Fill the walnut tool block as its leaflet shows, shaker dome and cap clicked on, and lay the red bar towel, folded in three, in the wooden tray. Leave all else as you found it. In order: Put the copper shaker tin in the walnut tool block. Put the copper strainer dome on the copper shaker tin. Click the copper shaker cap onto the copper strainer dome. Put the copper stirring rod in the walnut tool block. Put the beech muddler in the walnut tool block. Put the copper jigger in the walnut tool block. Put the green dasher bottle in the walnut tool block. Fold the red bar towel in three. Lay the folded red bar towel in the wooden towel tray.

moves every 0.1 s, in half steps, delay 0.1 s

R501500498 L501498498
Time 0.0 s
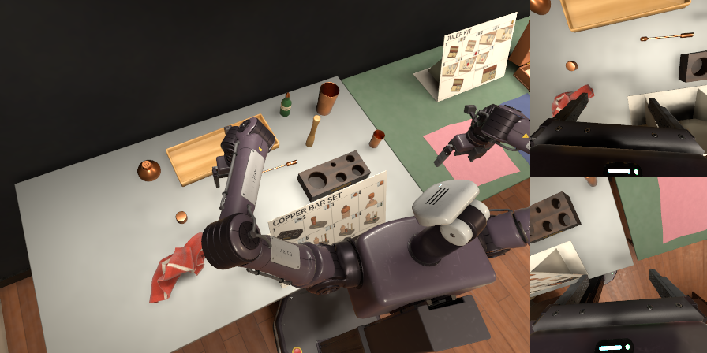C562 R665739400500600500598500520110e708663337 L494748383500600500598500520110e494665307

R501496498 L501496498
R501486498e499486502 L500486497e500488503
R501474496e500474503 L500474497e500474503
R501464496e500462503 L503464497e499464504
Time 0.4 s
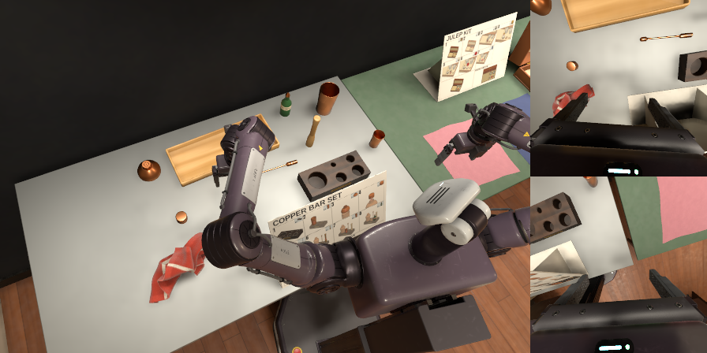C562 R665737400500600500598500520110e707661337 L494746383500600500598500520110e494664307

R501456496e497456503 L503456497e502458504
R501446498e494454500 L500446497e506454502
R501450498e494456500 L500450497e503456503
R501458498e497458503 L501458498e502460504
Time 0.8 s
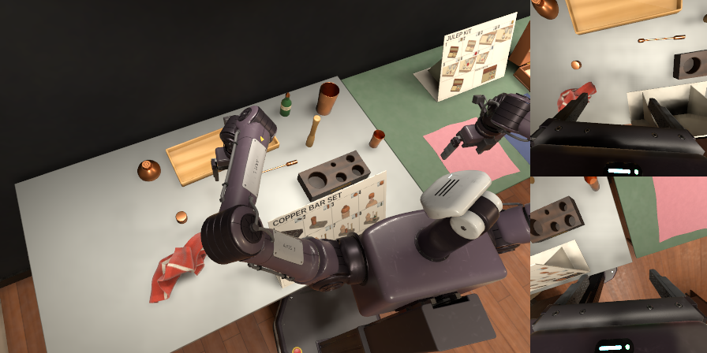C562 R665727400500600500598500520110e707653336 L494736383500600500598500520110e495655307

R501460498e499460504 L501460498e500460506
R501462498e499460504 L501462498e499460504
R500462497e499458504 L501460496e500460503
R500460497e497458503 L501460496e500460503
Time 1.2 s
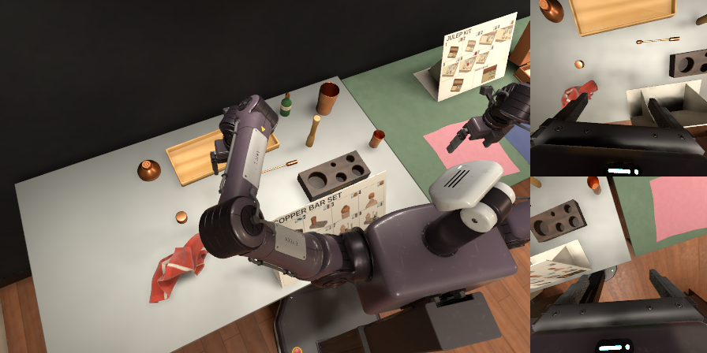C562 R665718400500600500598500520110e707644336 L494727383500600500598500520110e495647307

R501458496e497458503 L500458497e502460504
R503458497e500460503 L501458498e502460504
R501462498e499460504 L501460498e500460506
R501464498e499460504 L503462497e499460504
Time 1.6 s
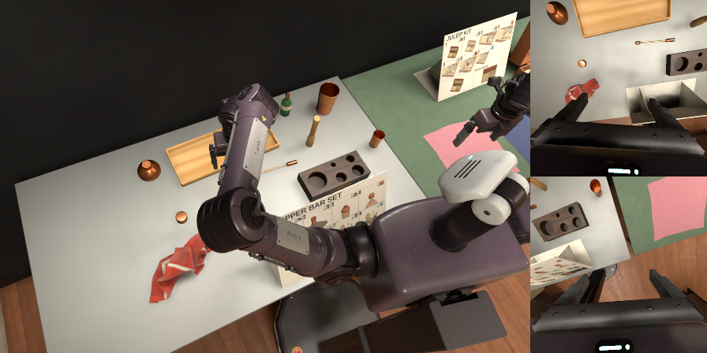C562 R665709400500600500598500520110e707635336 L494718383500600500598500520110e495638307

R501460498e499458504 L501460498e500460503
R500458497e499458504 L500460497e500460503
R501460496e499458504 L500460497e500460503
R501466496e500460506 L501464496e499462504
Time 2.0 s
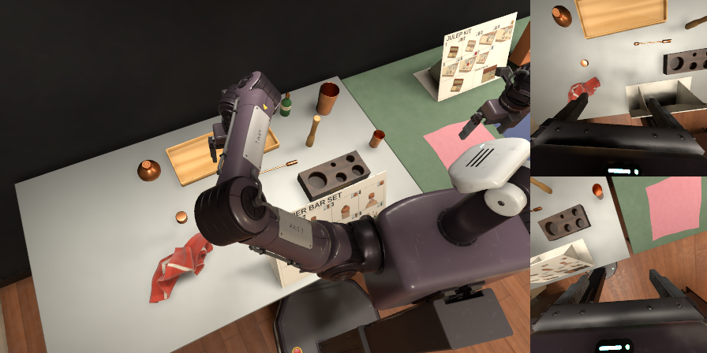C562 R665700400500600500598500520110e707626336 L494709383500600500598500520110e495629307

R501474498e502466507 L503474497e495468506
R501488498e502482507 L501488498e498482506
hold
hold
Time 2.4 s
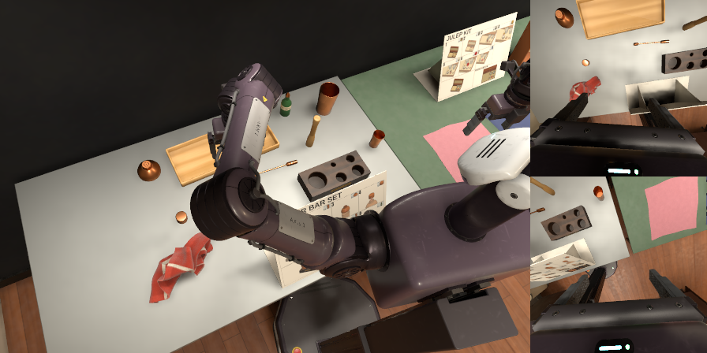C562 R665696400500600500598500520110e708619337 L494705383500600500598500520110e494622307

hold
hold
hold
B504500506
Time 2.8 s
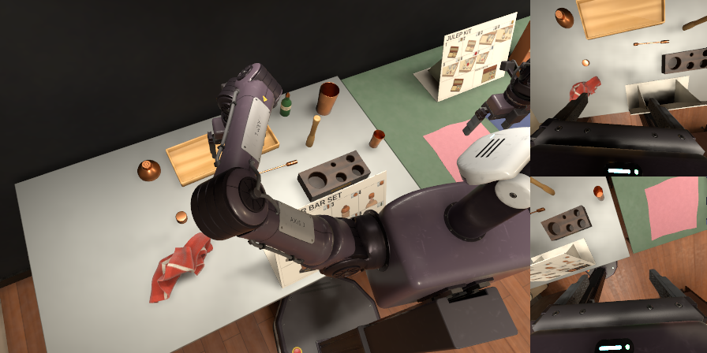C562 R665696400500600500598500520110e708620337 L494705383500600500598500520110e494622307

B514500520
B526500536
B536500547
B540500552
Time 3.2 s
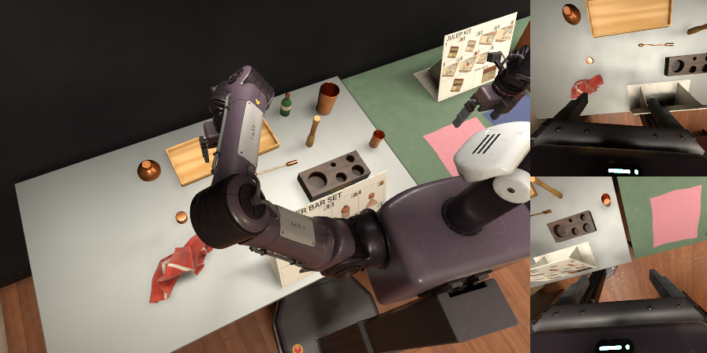C562 R656696410500600500596500527110e704620348 L487704380500600501596500527110e493622307

B539500552
B532500544
B522500530
B509500513
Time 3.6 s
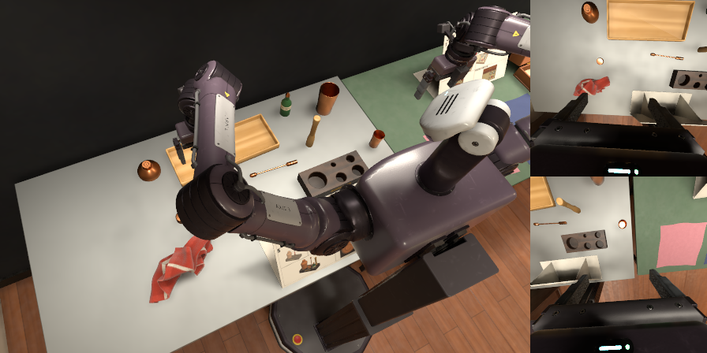C562 R634697436501600499591500541110e692620379 L472706381500600499591500541110e490622306

hold
hold
hold
hold
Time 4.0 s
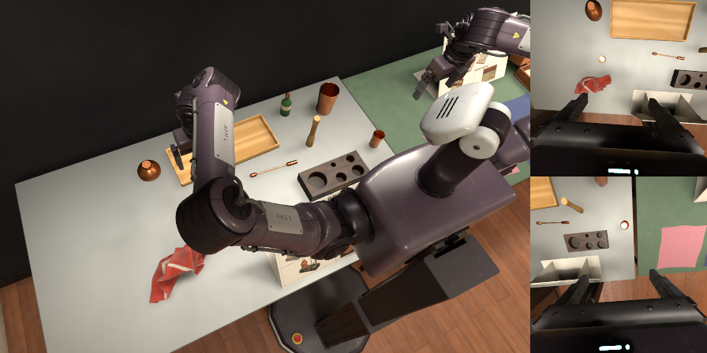C562 R635695433500600500591500542110e691620382 L472704376500600501591500542110e489623304

hold
hold
hold
hold
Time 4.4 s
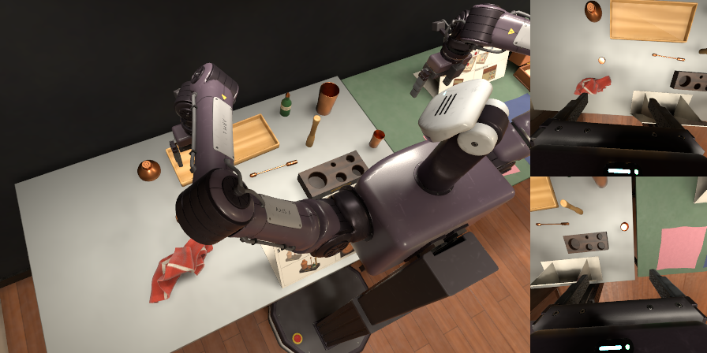C562 R633696436500600499591500542110e690619383 L471706379500600500591500542110e489622306

hold
hold
R502500503
R501500509500502503500
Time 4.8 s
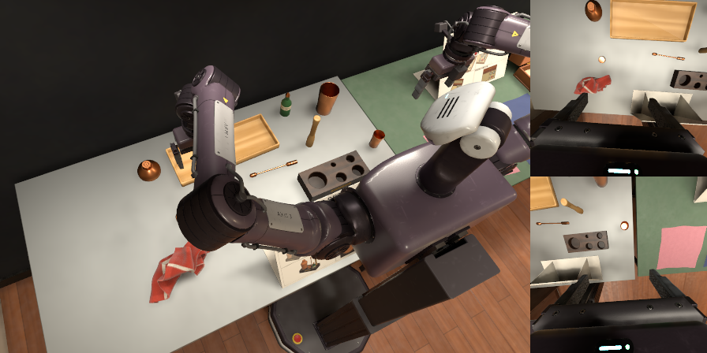C562 R634696434500600500591500542110e691620383 L472705378500600500591500542110e489622305

R503496515501504509500
R508492519502508513500
R514492520504510517500
R518492526504510519500
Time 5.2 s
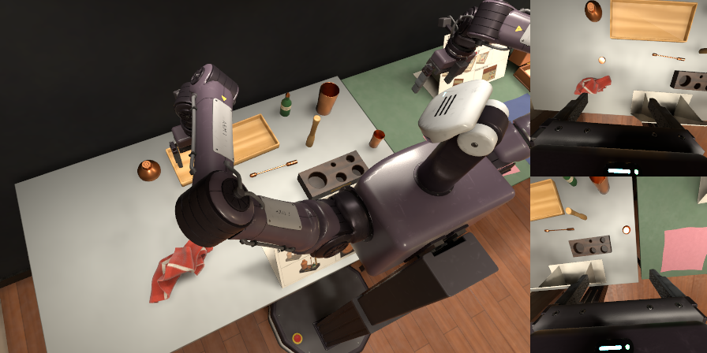C562 R635695439493600501592506538110e693622383 L471705378500600500591500542110e489622305

R521494534503512525500
R522498541502514528500
R521502547502514528500
R522508548502514530500
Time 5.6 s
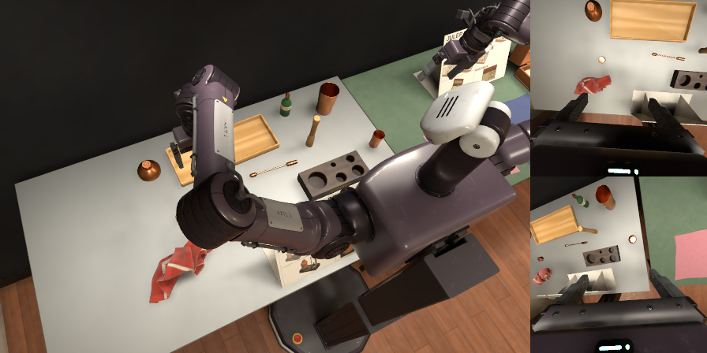C562 R639694447474596505593524529110e702632382 L472705378500600500591500542110e489622305

R522518548501516533500
R519526551500514532500
R511536551499512530500e523576525
R500548552496510530500e519590538
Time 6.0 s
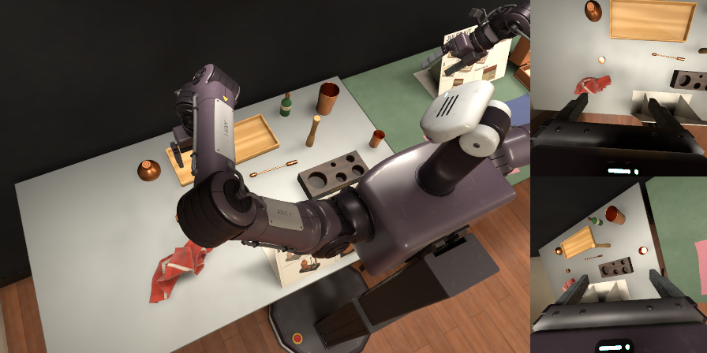C562 R643699459452587509587546519110e710647384 L472705378500600500591500542110e489622305

R485558552495506528500e511588544 L499500498
R471566550494504526500e497586551
R455572547493500522500e485586562
R437576542494496516500e474580567
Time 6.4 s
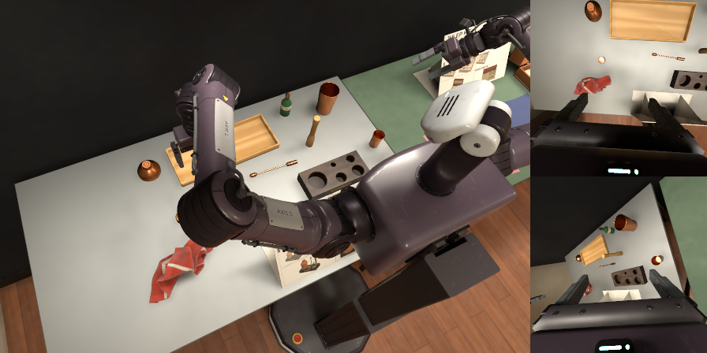C562 R639713471435575507575564514110e712666393 L472705379500600500591500542110e489622305

R422578535494492512500e460570572
R410574529496490505500e449558577
R401568526500486500500e438544578
R398568518501484494500e429530577
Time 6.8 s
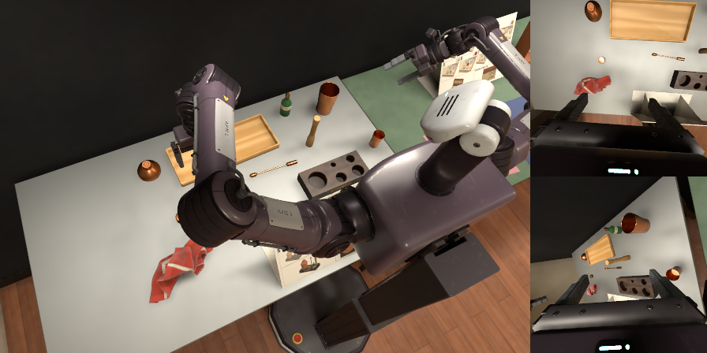C562 R621730479429571499570570516110e704681409 L472705378500600500591500542110e489623305

R401558516505482489500e424510576
R408550516508480484500e418498571
R418540516512480482500e416488565
R429532518514482478500e414478556
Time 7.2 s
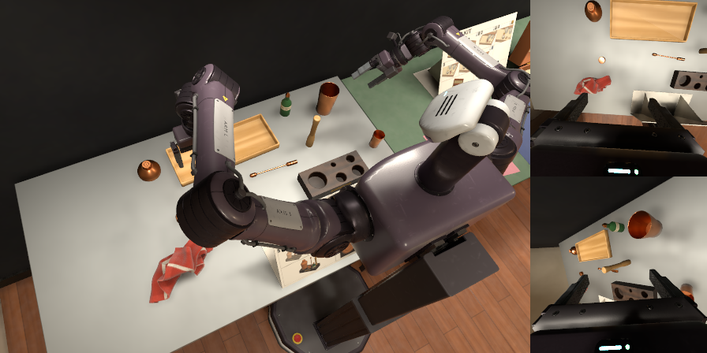C562 R600743484436577491572563529110e688684425 L472705378500600500591500542110e489623305

R441522524519482475500e413466550
R452512529523482474500e416462537
R464502535525484473500e418460533
R473492538526486474500e426458523
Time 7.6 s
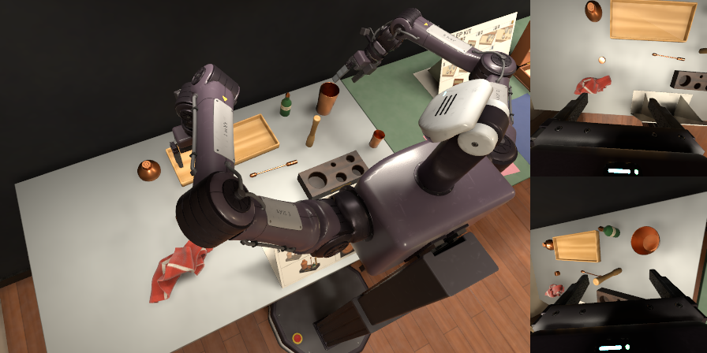C562 R587747490453588496577543548110e670677435 L472705378500600500591500542110e489622305

R483484542525488477500e434454515
R490478541524490478500e434458510
R494472541522494479500e443466506
R498470538522494482500e452466502
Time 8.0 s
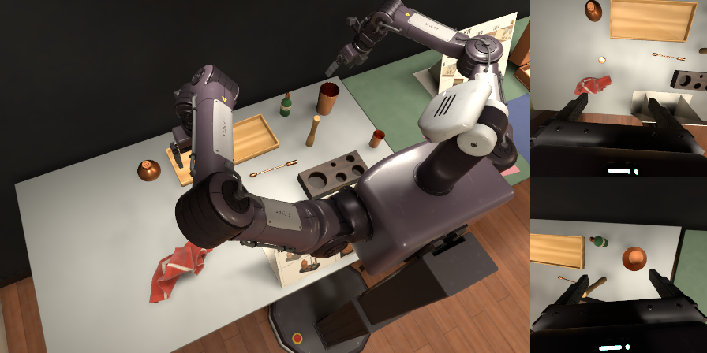C562 R583744500470595509578519560110e656668438 L471705378500600500591500542110e489623304

R501472533518494484500e456468500
R503474525515496487500
R502480516511498492500
R501486509507500495500
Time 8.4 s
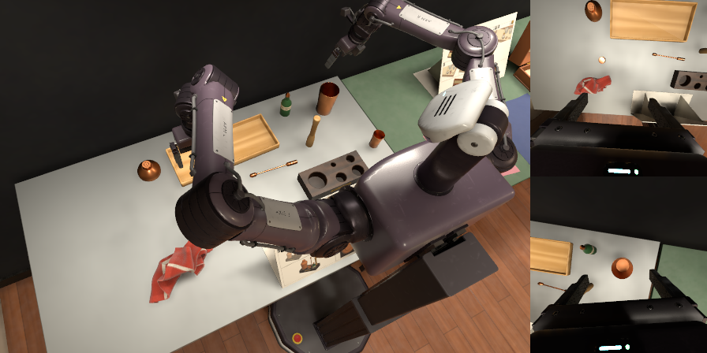C562 R583738507480596521576502564110e649661438 L471705378500600500591500542110e489623304

hold
hold
R503500498
hold
hold
